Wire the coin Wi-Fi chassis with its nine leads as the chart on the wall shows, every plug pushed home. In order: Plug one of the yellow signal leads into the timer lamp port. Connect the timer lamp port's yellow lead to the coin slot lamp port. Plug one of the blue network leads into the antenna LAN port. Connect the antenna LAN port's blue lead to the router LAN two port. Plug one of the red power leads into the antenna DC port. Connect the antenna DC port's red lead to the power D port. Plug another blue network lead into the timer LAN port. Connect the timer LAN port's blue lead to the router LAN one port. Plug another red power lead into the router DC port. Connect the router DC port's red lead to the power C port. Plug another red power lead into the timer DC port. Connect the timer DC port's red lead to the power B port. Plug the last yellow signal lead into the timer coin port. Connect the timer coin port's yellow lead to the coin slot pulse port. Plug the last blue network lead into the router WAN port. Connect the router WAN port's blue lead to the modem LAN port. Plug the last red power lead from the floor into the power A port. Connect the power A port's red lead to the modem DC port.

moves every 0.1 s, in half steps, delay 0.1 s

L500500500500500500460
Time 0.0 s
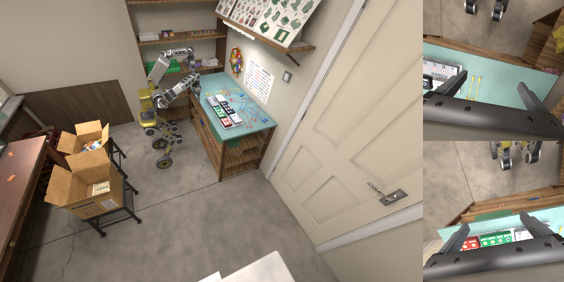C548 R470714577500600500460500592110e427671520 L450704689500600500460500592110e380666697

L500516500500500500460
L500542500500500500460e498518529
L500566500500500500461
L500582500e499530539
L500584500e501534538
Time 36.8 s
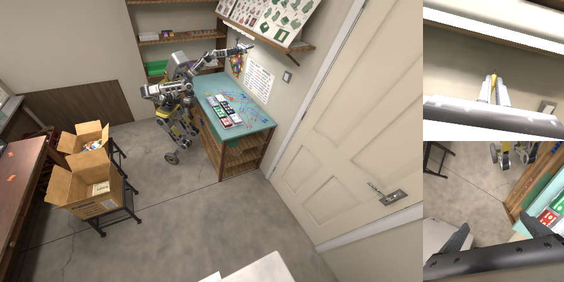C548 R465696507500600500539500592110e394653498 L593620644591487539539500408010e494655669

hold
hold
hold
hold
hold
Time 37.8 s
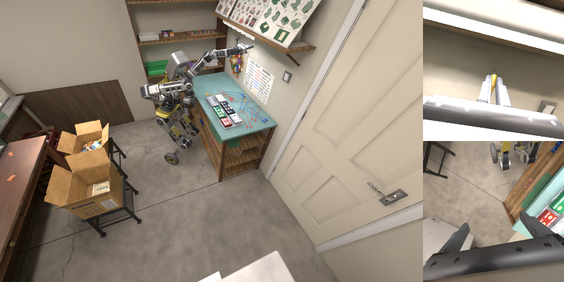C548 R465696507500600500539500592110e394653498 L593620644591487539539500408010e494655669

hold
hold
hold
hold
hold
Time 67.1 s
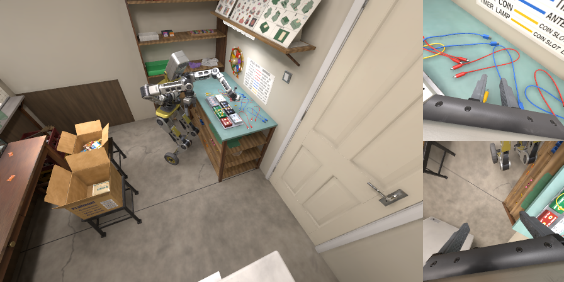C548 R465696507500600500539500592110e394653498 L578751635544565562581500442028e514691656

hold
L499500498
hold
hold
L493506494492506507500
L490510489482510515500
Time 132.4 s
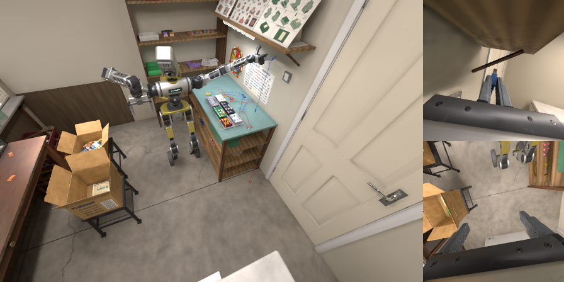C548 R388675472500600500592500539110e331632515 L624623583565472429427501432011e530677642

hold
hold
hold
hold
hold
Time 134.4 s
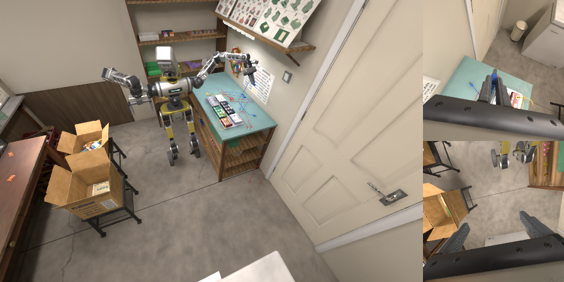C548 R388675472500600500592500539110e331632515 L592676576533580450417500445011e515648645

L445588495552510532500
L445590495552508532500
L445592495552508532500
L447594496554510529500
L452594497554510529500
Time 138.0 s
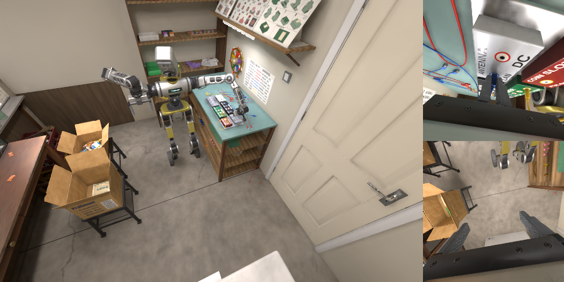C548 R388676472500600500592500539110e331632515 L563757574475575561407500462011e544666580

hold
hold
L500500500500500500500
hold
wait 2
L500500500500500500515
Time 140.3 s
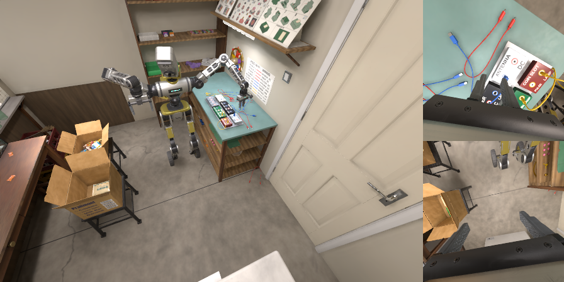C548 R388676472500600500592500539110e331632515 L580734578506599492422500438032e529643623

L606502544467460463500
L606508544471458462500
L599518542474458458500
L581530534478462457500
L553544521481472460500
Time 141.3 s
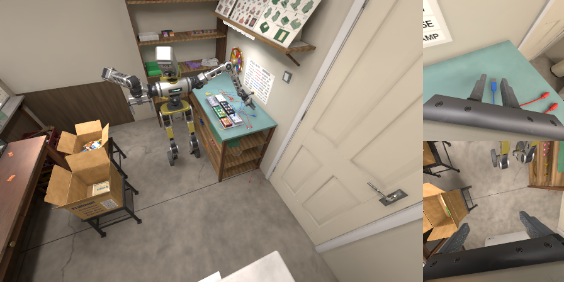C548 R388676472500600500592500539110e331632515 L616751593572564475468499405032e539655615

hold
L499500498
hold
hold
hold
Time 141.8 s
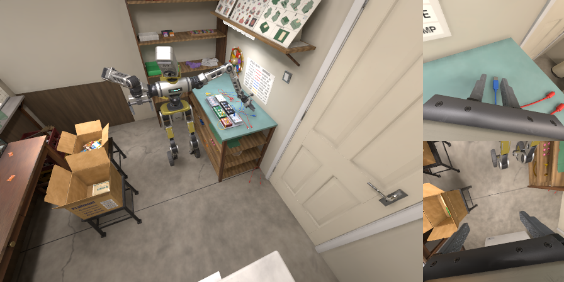C548 R388676472500600500592500539110e331632515 L616754593573564475468500405032e540657615

L503506490
L508516480
L508528476
L507538478
L504548488
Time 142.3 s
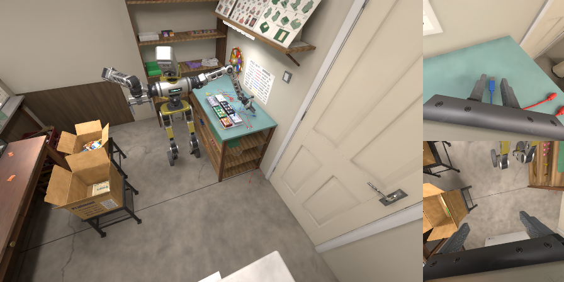C548 R388675472500600500592500539110e331632515 L618759589573564475468500405032e542661613

L501550497
L501536502
L500518500
L499506498
L500504500
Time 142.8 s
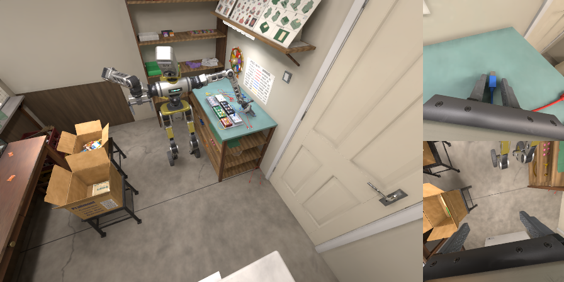C548 R388675472500600500592500539110e331632515 L618768588573564475468500405032e544671615

L500502500
hold
L500500500502500499468
L500500500
L500500500500500500500
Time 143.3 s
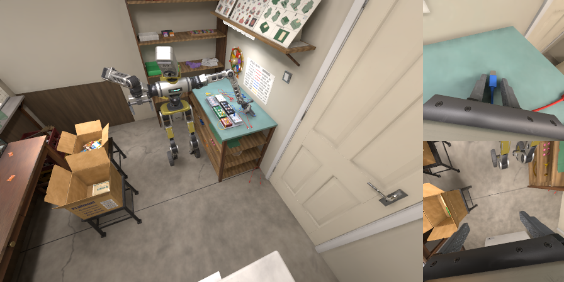C548 R388675472500600500592500539110e331632515 L618769588573564476468501405017e544671615

L500500500
hold
hold
L497468499501500502500
L494432500502498506500
L485408501504492516500
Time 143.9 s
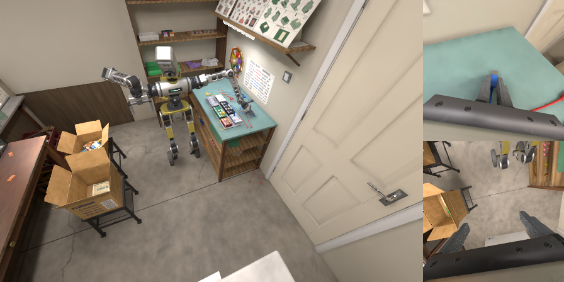C548 R388675472500600500592500539110e331632515 L618766588572565476468500405014e543668614

L476400505508488527500
L463396505509484537500
L449402506510480543500
L431422509509476552500
L417446507508474557500e458448473
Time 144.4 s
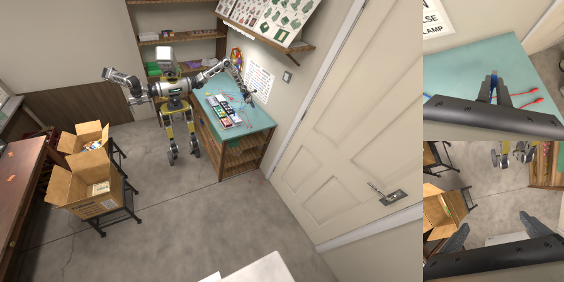C548 R388676472500600500592500539110e331632515 L610739589555583489480500402014e533639604

L411468507505474560500e472470483
L405482508503474561500e488486490
L402494506499474560500e497498499
L401502505496474559500
L404506506493476560500
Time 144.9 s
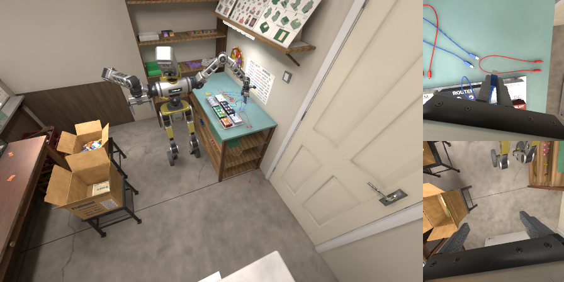C548 R388676472500600500592500539110e331632515 L585730591505600500505500400014e526631599

L408510504490476559500
L416522503487474558500
L426536502485474557500
L445558501485478551500
L464576501487482539500
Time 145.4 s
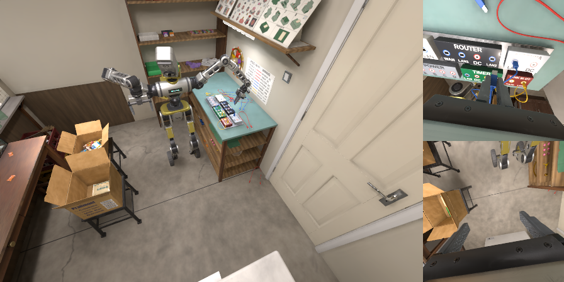C548 R388675472500600500592500539110e331632515 L561735593454588485530499405014e532640606

L483576500491490522500
L494562500496496508500
L497536499
L500514500
L502502499
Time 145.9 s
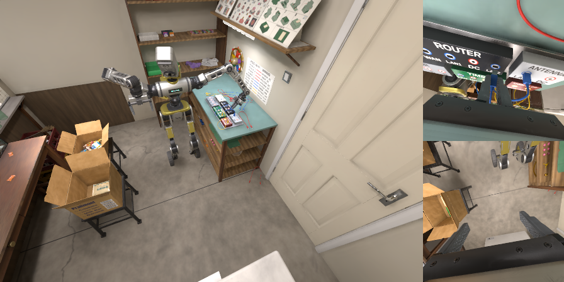C548 R388675472500600500592500539110e331632515 L556752593439575475538500408014e541657612

hold
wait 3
L501504502
L501506502501500502500
L501506502
L501506502
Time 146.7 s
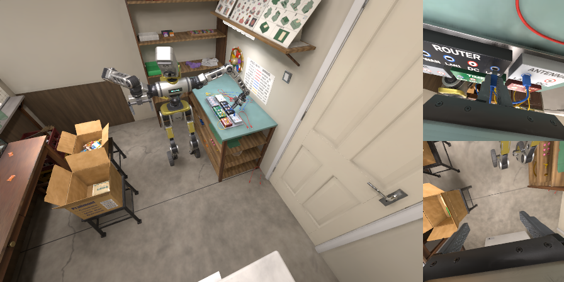C548 R388675472500600500592500539110e331632515 L556753593439576475538500408014e541658612

L500510500
L500514500
L500516500
L500518500
L500520500
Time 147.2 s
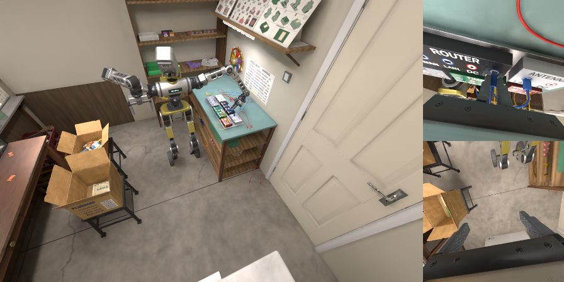C548 R388675472500600500592500539110e331632515 L556756593439575475538500408014e542661613

L500522500
L500522500
L500512500
L500508500
L500504500
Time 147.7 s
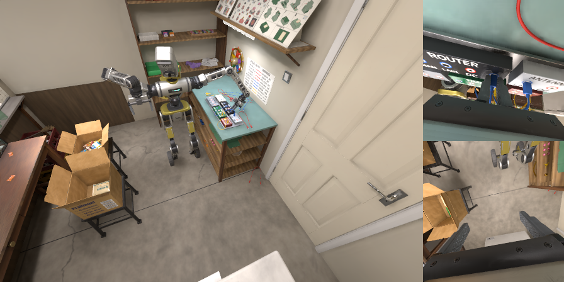C548 R388676472501600500592500539110e331632515 L556757593438575475538500407014e542663613

L500502500
hold
hold
L500502500500500500515
hold
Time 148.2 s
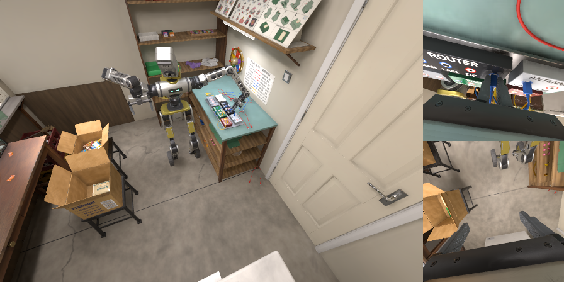C548 R388676472500600500592500539110e331632515 L556757593439575475538500408014e542662613

hold
hold
L502488499503500490500
L504466500508500476500e479426472
L507442502516500462500e458390462
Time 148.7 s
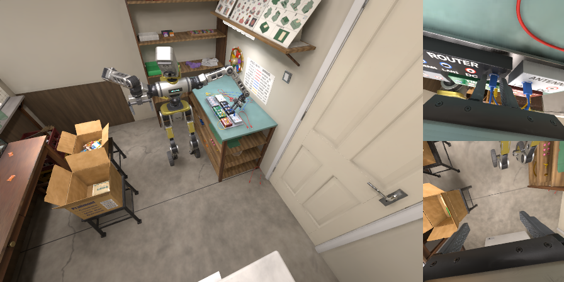C548 R388675472500600500592500539110e331632515 L556757593441577476538500408029e541660612

L510430503521502452500e438378459
L513428500519508448503
L515430494519518448500e421404465
L520444486515530454500e431432487
L526462473509542460500e454462509
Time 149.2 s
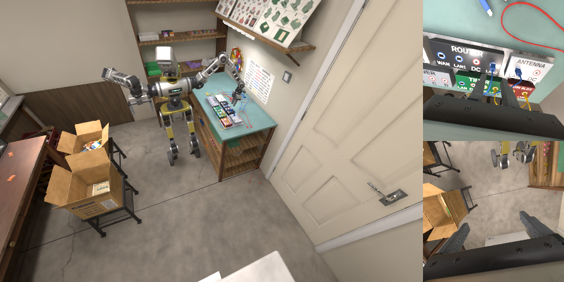C548 R388675472500600500592500539110e331632515 L559739593480598493532500405032e524630602

L531478463505550466500e475482520
L536488454502554470500e492496524
L540492447500554470500e502508529
L542496442495554470500e511516534
L544496439491554471500e518526542
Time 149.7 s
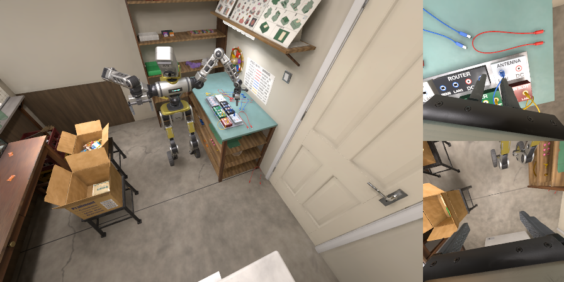C548 R388676472500600500592500539110e331632515 L568732582512599498485500401032e518625607

L545498436490554472500e526534546
L546498434486554473500e528540541
L545498432484554474500e531546538
L544502435480554475500e534560545
L544506435477554479500
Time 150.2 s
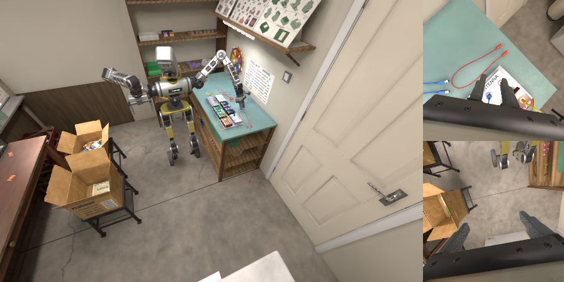C548 R388675472500600500592500539110e331632515 L580732564531592475437500422032e525635618

L542510440476554481500
L539516443475554484500
L532530450474552486500
L523544457475548490500
L517556464478546491500
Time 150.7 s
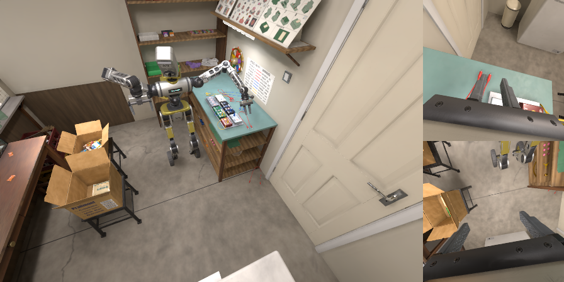C548 R388675472500600500592500539110e331632515 L591736548523577440407499463032e536665631

L512574474480540492500
L507586485483530495500
L504578492490516497500
L501560497497506497500
L501532502
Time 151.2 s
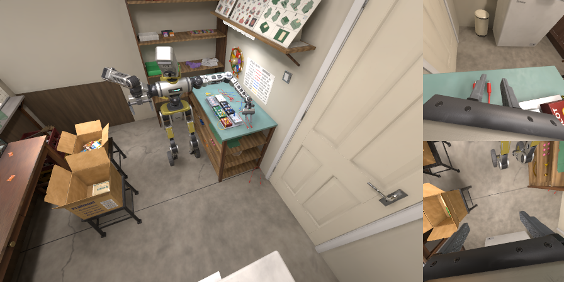C548 R388675472500600500592500539110e331632515 L594756541505565424400500494032e542685622

L501510502
hold
hold
hold
L500502500
L500514500
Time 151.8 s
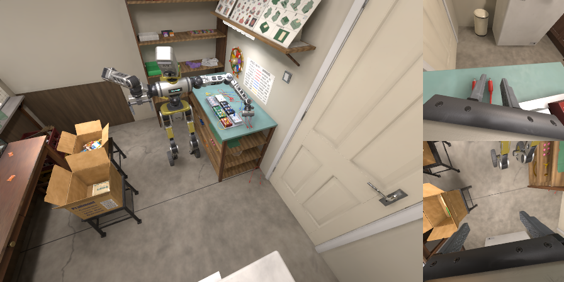C548 R388675472500600500592500539110e331632515 L594760541505564424400501494032e543686621

L500528500
L500532500
L500530500
L498522501
L501514502500498500500
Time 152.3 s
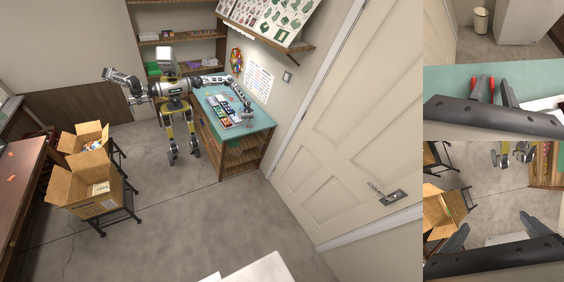C548 R388675472500600500592500539110e331632515 L594767541505564424400500494032e544689618

L500508500
hold
hold
L500500500498500501468
hold
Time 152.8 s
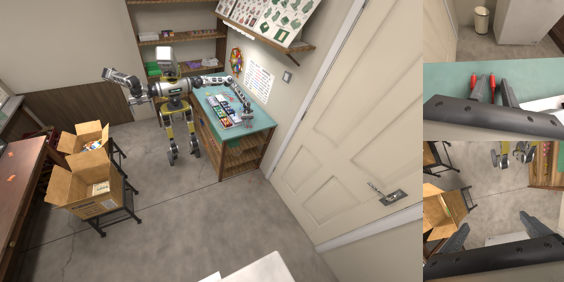C548 R388675472500600500592500539110e331632515 L594768541505564424400500494032e544690617

hold
hold
hold
hold
L498468501504502500500
L494434502506504500500
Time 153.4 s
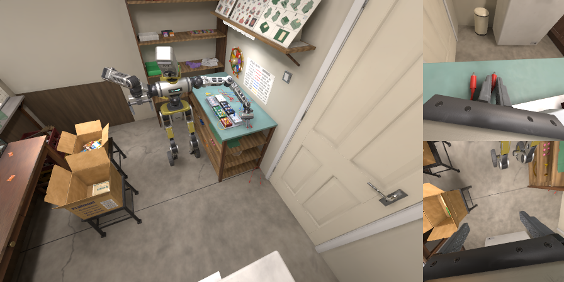C548 R388675472500600500592500539110e331632515 L594768541505564423400500494010e544690617

L488412507513512500500
L480404510522520501500
L475398513532526501500
L470398517540530498500
L470416522545534494500
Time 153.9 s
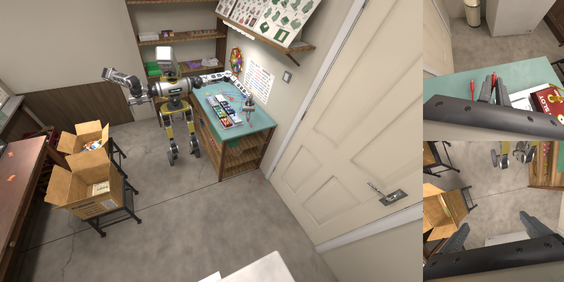C548 R388675472500600500592500539110e331632515 L590745543495576435400500508010e541681625

L468438523548538491500
L469460520548540486500
L471476519547540483500
L472486521546540481500
L472494521545540477500
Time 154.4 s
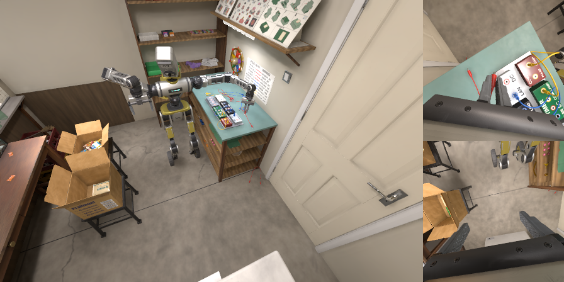C548 R388675472500600500592500539110e331632515 L582729549490597477409501541010e543683619

L473500519543540473500
L474504516540540470500
L475510518537540467500
L475516520536540465500
L477526517533540462500
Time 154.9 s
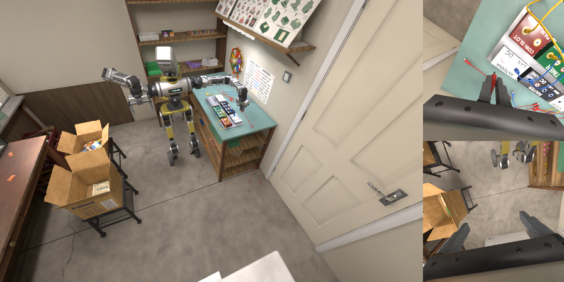C548 R388675472500600500592500539110e331632515 L575729555517597515431501573010e545685615

L478540515528540462500
L481562513523534464500
L485582510516528468500
L489580506508518482500
L496566501502506493500
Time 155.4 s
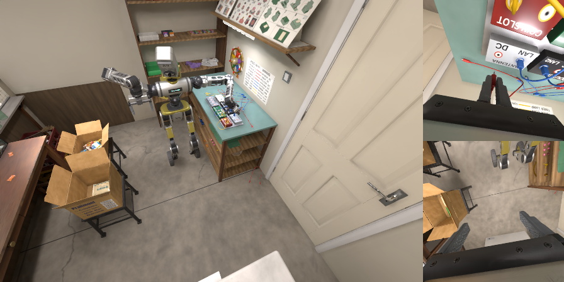C548 R388675472500600500592500539110e331632515 L569743559556579525460499591010e544687616

L500542500
L501518502500500500500
hold
hold
hold
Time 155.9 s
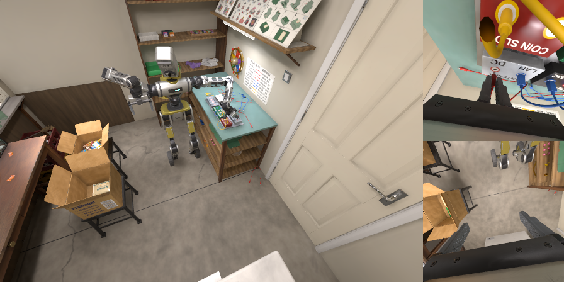C548 R388675472500600500592500539110e331632515 L569753559559577524462500593010e545690615

hold
hold
L499502498501500497500
L499504498
L500506500501500497500
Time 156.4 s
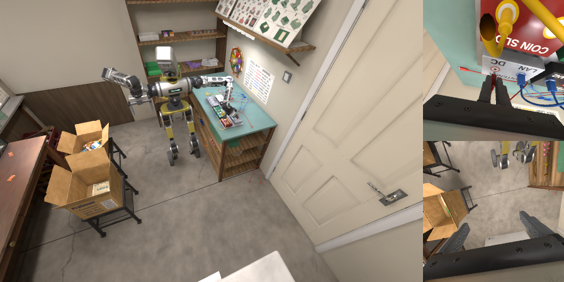C548 R388675472500600500592500539110e331632515 L569753559560576524462500593010e545690614

L498508501
L498510501
L500512500
L500514500
L500518500
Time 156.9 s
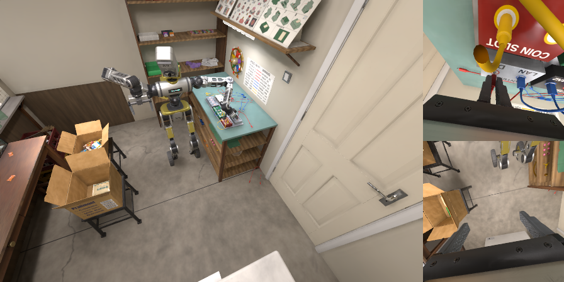C548 R388675472500600500592500539110e331632515 L568755559561575525462500592010e545691613

L500520500
L500522500
L500522500
hold
L500508500
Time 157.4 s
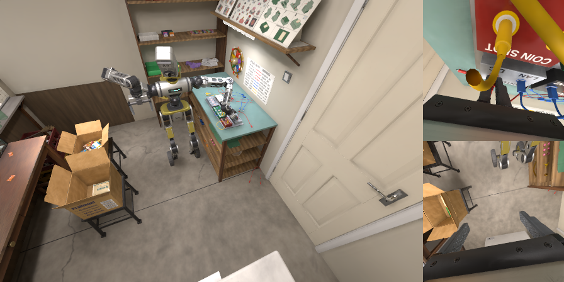C548 R388676472500600500592500539110e331632515 L568757559562575525462500592010e545692613

L500504500
L499502498
hold
hold
L499502498501500502515
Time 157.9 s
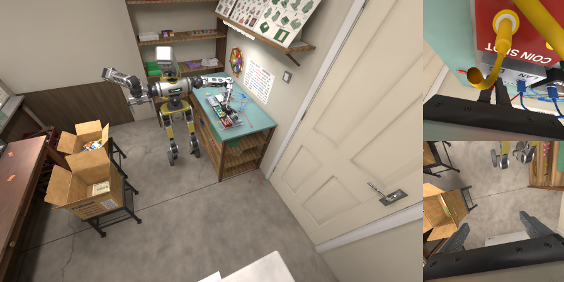C548 R388675472500600500592500539110e331632515 L569757559561575525462500592010e545692613

hold
hold
hold
L500486500495500508500
L496464500489500523500
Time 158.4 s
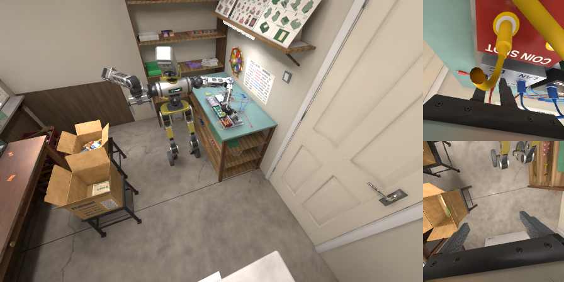C548 R388675472500600500592500539110e331632515 L568756559558578524462500592025e545691614

L493446498484500538500
L492432496481498547500
L498428494477494553507
L505430492473488555500
L519444487474476550500
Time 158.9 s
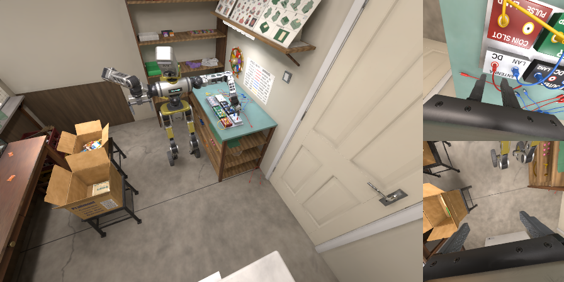C548 R388675472500600500592500539110e331632515 L567740558523597510459500591032e542682622

L532464484474466546500
L544480481474458539500
L551488481473456536500
L551494481469456533500
L552496481468454529500
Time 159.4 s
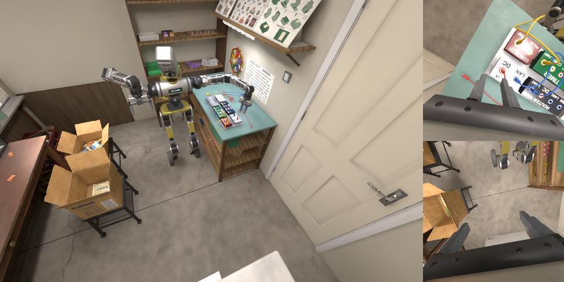C548 R388675472500600500592500539110e331632515 L580732553482596481427500568032e544684619

L554500480465454526500
L556502479462456523500
L556506479460456519500
L554512480459454515500
L551528481457456512500
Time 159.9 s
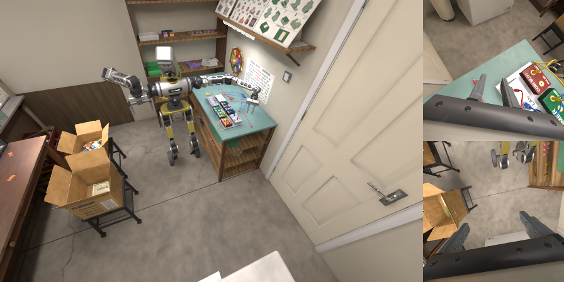C548 R388675472500600500592500539110e331632515 L593733547478579443406499535032e544686617

L548550484459456509500
L540574487463460505500
L529592491471470502500
L516594496483482500500
L506580500493492498500
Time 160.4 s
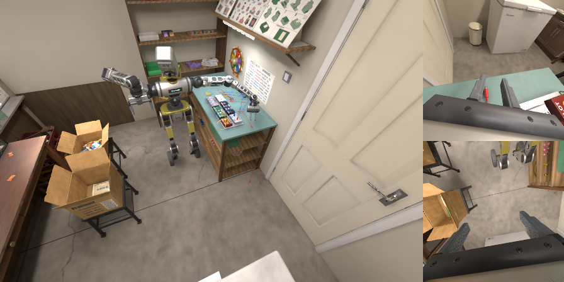C548 R388675472500600500592500539110e331632515 L604751544498554416400499501032e544690617

L500552500e502528478
L497524499
hold
hold
hold
